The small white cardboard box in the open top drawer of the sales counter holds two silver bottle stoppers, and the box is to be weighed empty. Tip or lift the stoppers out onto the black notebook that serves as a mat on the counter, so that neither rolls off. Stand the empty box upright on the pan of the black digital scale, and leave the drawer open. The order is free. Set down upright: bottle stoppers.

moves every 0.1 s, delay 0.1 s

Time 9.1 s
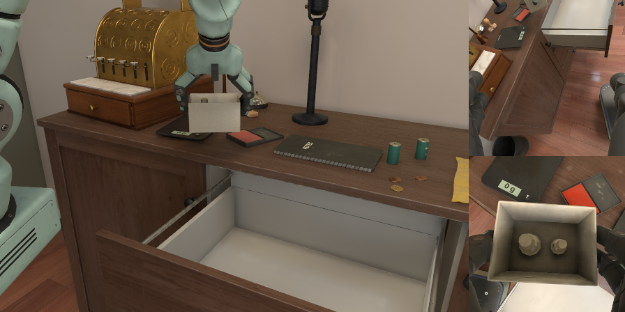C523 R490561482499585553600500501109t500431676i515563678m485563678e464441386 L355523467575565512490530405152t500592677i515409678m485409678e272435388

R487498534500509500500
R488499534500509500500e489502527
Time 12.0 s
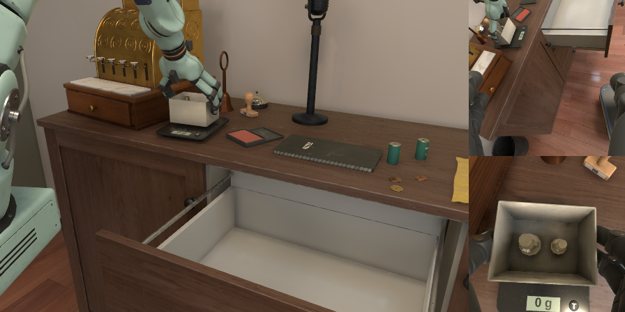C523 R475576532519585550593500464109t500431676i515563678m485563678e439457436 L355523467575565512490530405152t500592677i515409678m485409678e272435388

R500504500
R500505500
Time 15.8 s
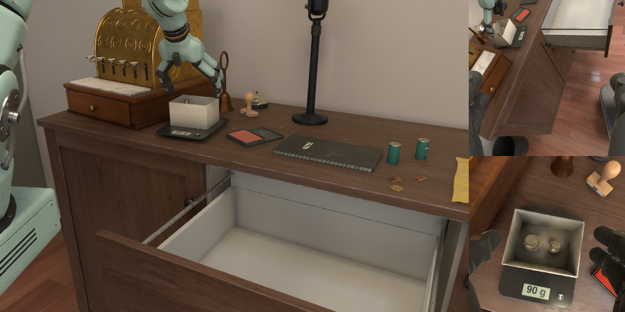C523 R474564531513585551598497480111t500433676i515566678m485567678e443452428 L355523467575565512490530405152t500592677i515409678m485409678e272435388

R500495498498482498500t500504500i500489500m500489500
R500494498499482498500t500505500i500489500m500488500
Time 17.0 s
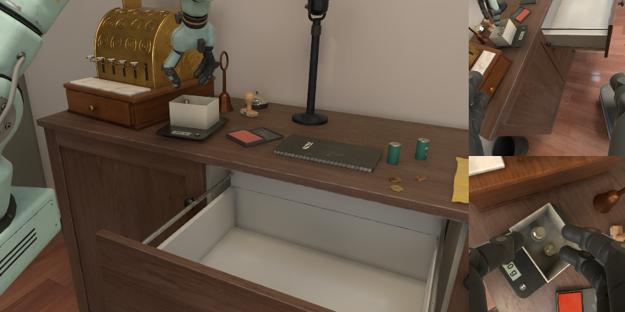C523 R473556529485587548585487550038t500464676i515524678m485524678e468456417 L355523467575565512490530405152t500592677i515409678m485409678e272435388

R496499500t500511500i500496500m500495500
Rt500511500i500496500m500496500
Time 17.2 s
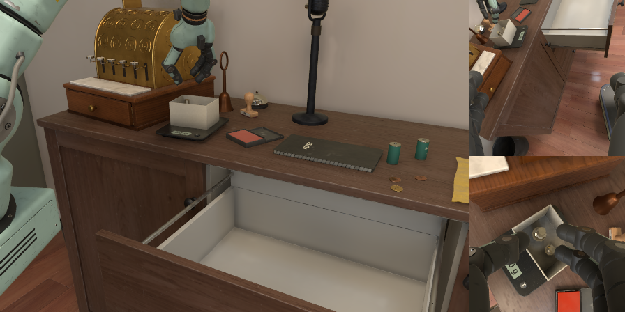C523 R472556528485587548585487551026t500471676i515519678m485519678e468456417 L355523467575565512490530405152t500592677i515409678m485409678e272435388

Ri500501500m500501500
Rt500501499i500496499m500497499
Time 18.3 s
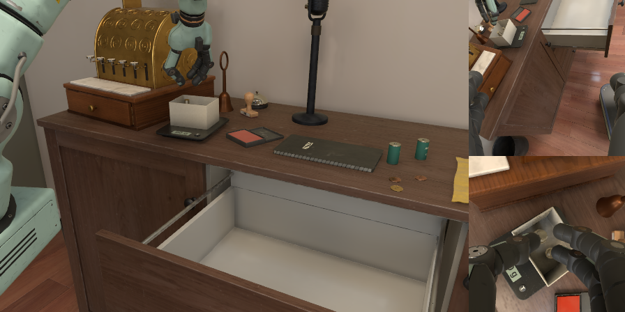C523 R470558531486588545583486554014t500481676i515517678m485517678e466458422 L355523467575565512490530405152t500592677i515409678m485409678e272435388

R494525510495495494500t500499500i500501500m500501500
R498523504498498497500t500498501
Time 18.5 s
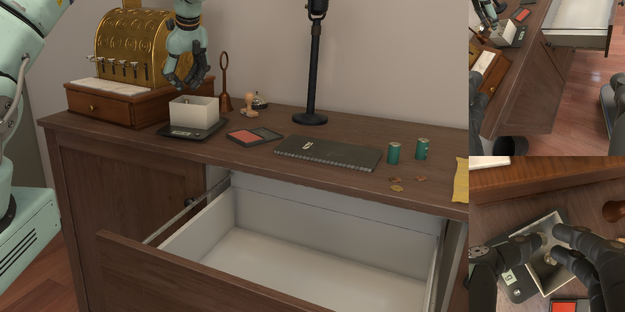C523 R468565535490592537577484561011t500482676i515516677m485516677e462463431 L355523468575565512490530405152t500592677i515409678m485409678e272435388

R501518500
R500513500
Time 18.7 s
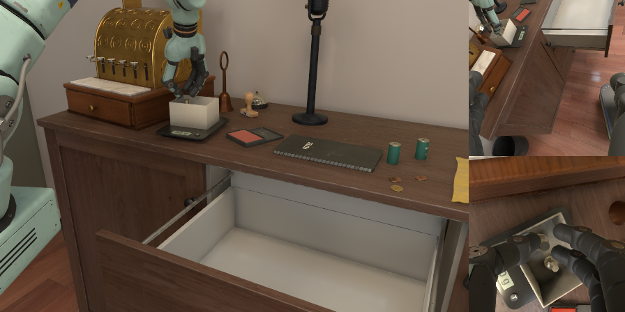C523 R468569536491593536576483562014t500481676i515517678m485517678e463465432 L355523467575565512490530405152t500592677i515409678m485409678e272435388

R500511500
R499508500
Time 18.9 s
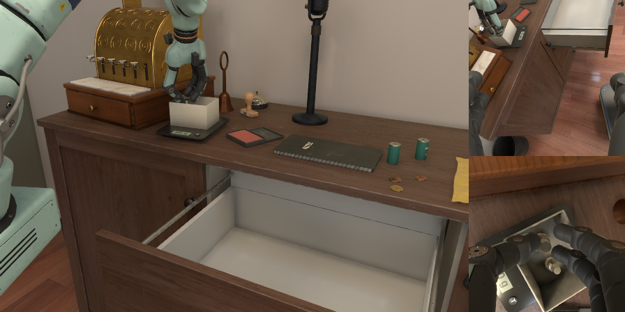C523 R468572536491593536577483562014t500481677i515517678m485517678e463465433 L355523467575565512490530405152t500592677i515409678m485409678e272435388

hold
hold
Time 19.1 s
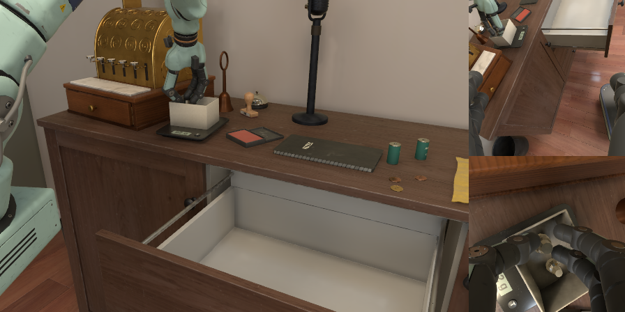C523 R468574535491593536577483562014t500481677i515517678m485517678e463466433 L355523467575565512490530405152t500592677i515409678m485409678e272435388

hold
hold
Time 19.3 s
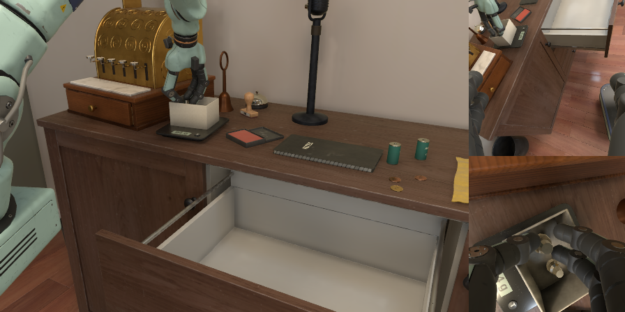C523 R468573535491593536577483562014t500481677i515517678m485517678e463466433 L355523467575565512490530405152t500592677i515409678m485409678e272435388

Rt500502500i500499500m500499500
Rt500505500i500496500m500496500
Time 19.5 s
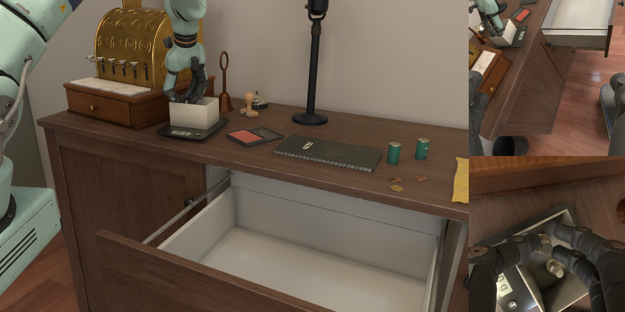C523 R468573535491593536577483562014t500481677i515517678m485517678e463466433 L355523467575565512490530405152t500592677i515409678m485409678e272435388

Rt500505500
Rt500501500i500496500m500501500
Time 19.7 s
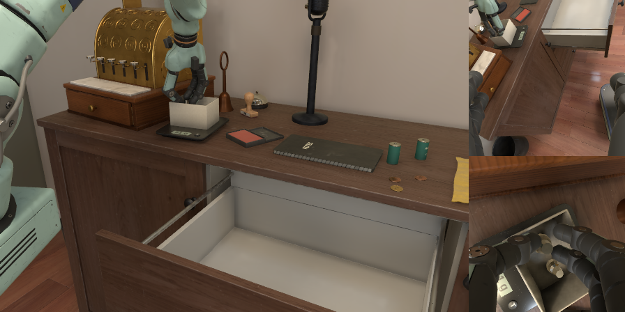C523 R468573535491593536577483562010t500483677i515515678m485516678e463466433 L355523467575565512490530405152t500592677i515409678m485409678e272435388

Rt500499500i500496501m500501500
Ri500496500
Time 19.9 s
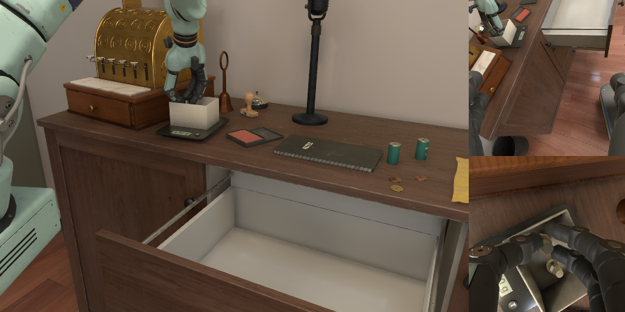C523 R468573535491593536577483562009t500483677i515513678m485516678e463466433 L355523467575565512490530405152t500592677i515409678m485409678e272435388

Ri500495500
Rt500503499i500499499m500498499
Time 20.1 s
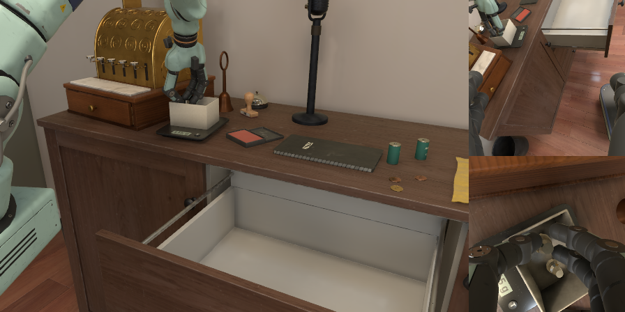C523 R468573535491593536577483562009t500482677i515511678m485517678e463466433 L355523467575565512490530405152t500592677i515409678m485409678e272435388

Rt500506498i500498499m500496499
hold
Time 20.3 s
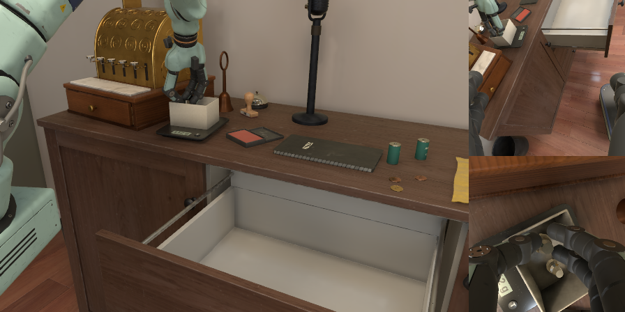C523 R468573535491593536577483562007t500483677i515509678m485517678e463466433 L355523467575565512490530405152t500592677i515409678m485409678e272435388

Rm500496499
hold
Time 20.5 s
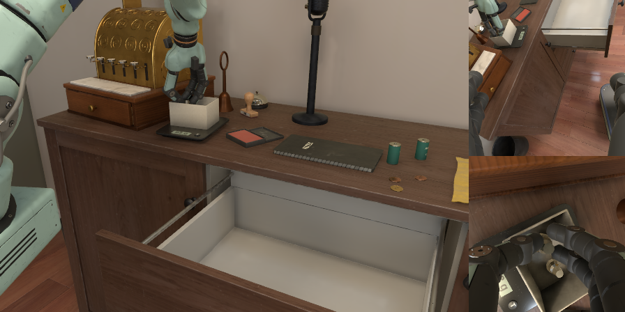C523 R468573535491593536577483562005t500485676i515509677m485517678e463466433 L355523467575565512490530405152t500592677i515409678m485409678e272435388

Rm500495499
hold
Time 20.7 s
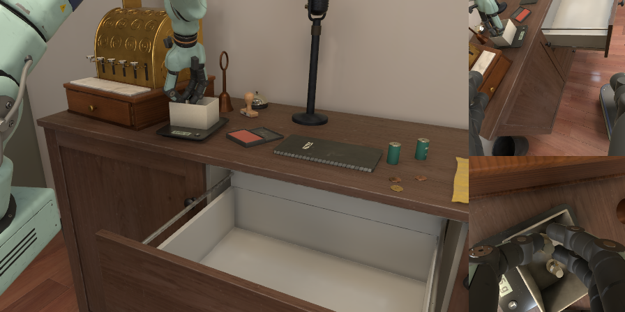C523 R468573535491593536577483562005t500485676i515508677m485517678e463466433 L355523467575565512490530405152t500592677i515409678m485409678e272435388

hold
R500494500
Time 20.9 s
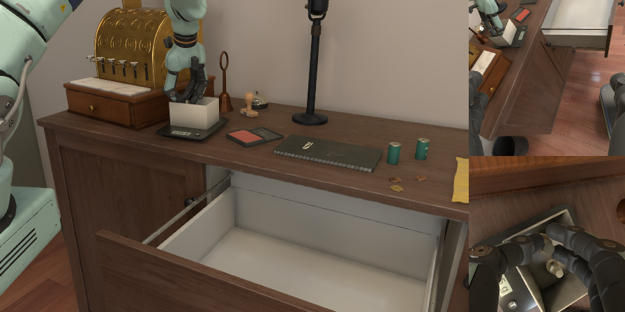C523 R468573535491593536577483562005t500485676i515508677m485517678e463466433 L355523467575565512490530405152t500592677i515409678m485409678e272435388

R500486500
R500473500
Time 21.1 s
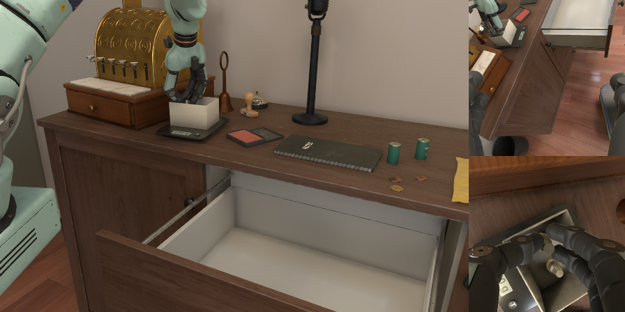C523 R468572536491593536577483562005t500485676i515508677m485517679e463465432 L355523468575565512490530405152t500592677i515409678m485409678e272435388

R500464500
R502458499500499500500
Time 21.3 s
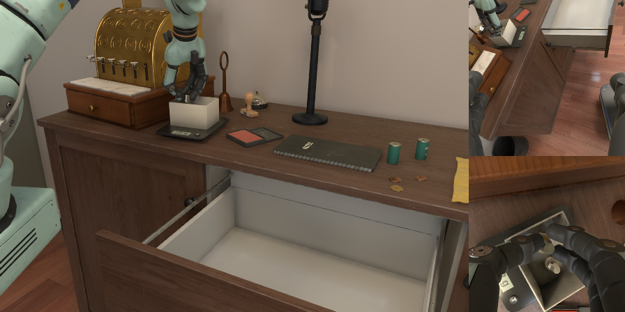C523 R468568536491593536577483562005t500485676i515508677m485517679e462463432 L355523467575565512490530405152t500592677i515409678m485409678e272435388

R505458497
R515463491500498500500
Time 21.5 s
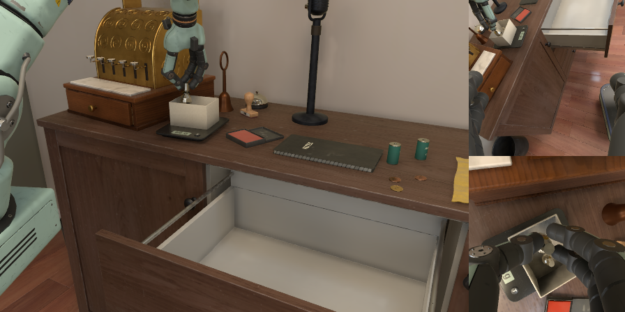C523 R468559535491593537576483562005t500485676i515508677m485517679e461460429 L355523467575565512490530405152t500592677i515409678m485409678e272435388

R527471484500496500500
R539480477500494500500
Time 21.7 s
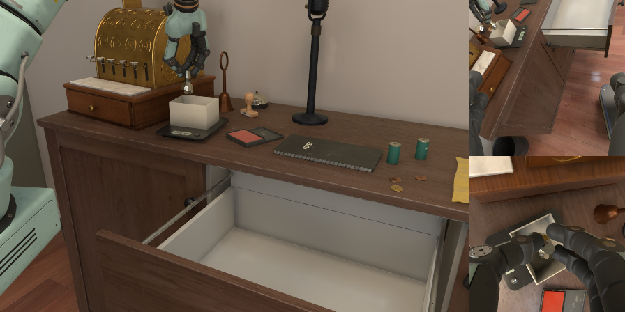C523 R472549533490593537575483564005t500485676i515508677m485517679e463457424 L355523467575565512490530405152t500592677i515409678m485409678e272435388

R546488473499492501500e524501480
R549495472499492501500e526505482
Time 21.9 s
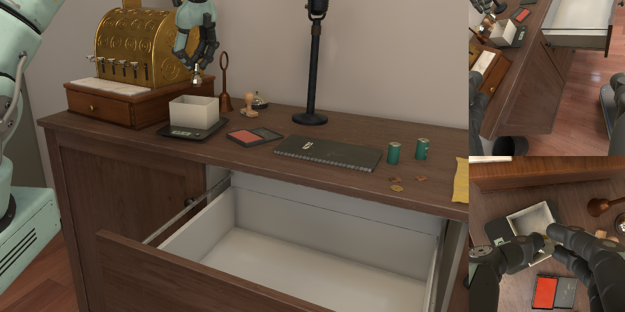C523 R481546528489593536572482567005t500485676i515508677m485517679e468457419 L355523467575565512490530405152t500592677i515409678m485409678e272435388

R550500471500492500500
R549504471500492500500
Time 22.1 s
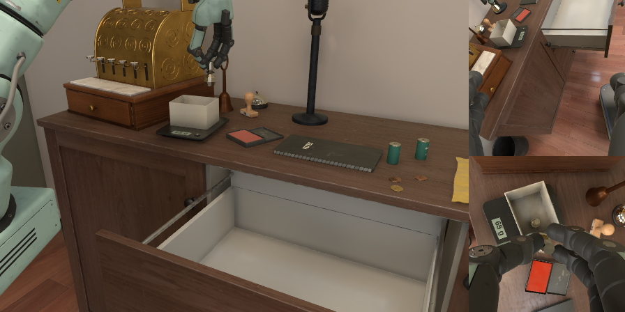C523 R489545523487593535569483571005t500485676i515508677m485517679e470457417 L355523467575565512490530405152t500592677i515409678m485409678e272435388

R549505471500492500500
R548509472500491500500
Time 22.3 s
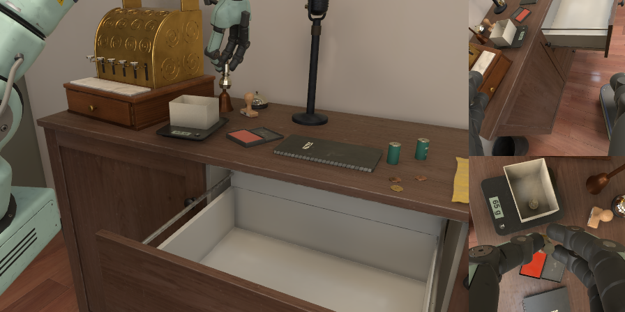C523 R501546515484593534563483575005t500485676i515508677m485517679e477460413 L355523467575565512490530405152t500592677i515409678m485409678e272435388

R548512472500491500500
R547515472500492500500
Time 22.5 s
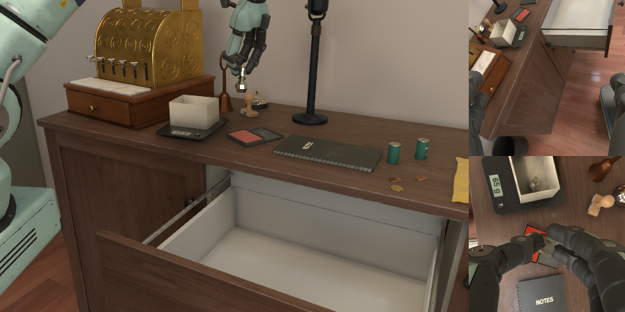C523 R509547511483593534559483579005t500485676i515508677m485517679e479461412 L355523467575565512490530405152t500592677i515409678m485409678e272435388

R547517472500492500500
R546521473500492500500
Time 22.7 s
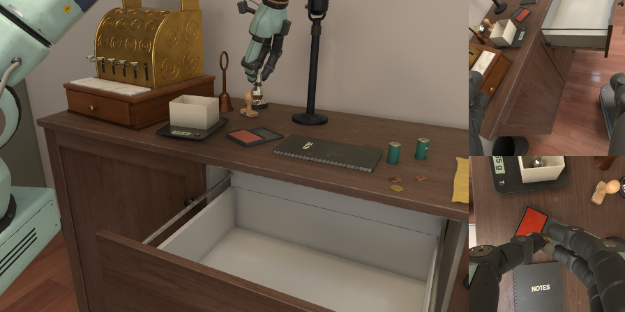C523 R521551503480592532553483583005t500485676i515508677m485517679e486467410 L355523467575565512490530405152t500592677i515409678m485409678e272435388

R544525474499492500500
R540530476499493500500t500502500m500495498
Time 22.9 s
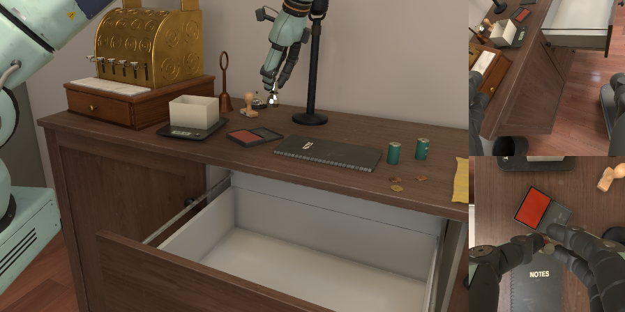C523 R529554499478592531550483585005t500485676i515508677m485517679e489470410 L355523467575565512490530405152t500592677i515409678m485409678e272435388

R535533480500495500500
R525534485
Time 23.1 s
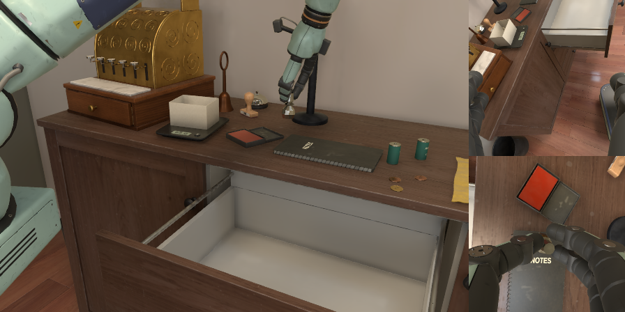C523 R539562493476593529544484588005t500485677i515508677m485517678e496479410 L355523467575565512490530405152t500592677i515409678m485409678e272435388

R515531491500499499500t500504499i500499500m500494498
R506523496
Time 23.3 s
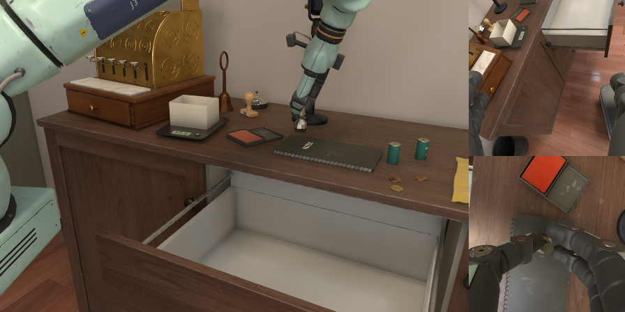C523 R543568490475592529543483589005t500484677i515508677m485516678e498482410 L355523467575565512490530405152t500592677i515409678m485409678e272435388

R502515499
R500507500
